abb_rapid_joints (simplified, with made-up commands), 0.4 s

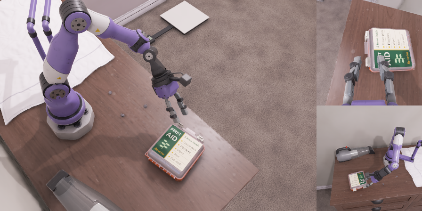R joints -12 22 117 44 19 -146, 349 -105 97, 32 -61 -73, -75 -63 20, 33. Camera 192 -551 861, 11 54 -84, 98 -20 0
MoveAbsJ [-11.7,22.1,117.4,44.2,19.3,-146.0], v10, fine, tool0;
g_MoveTo 32.9;

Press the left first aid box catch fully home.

MoveAbsJ [-19.6,9.5,122.0,48.9,21.2,-149.9], v200, fine, tool0;
g_MoveTo 82.0;
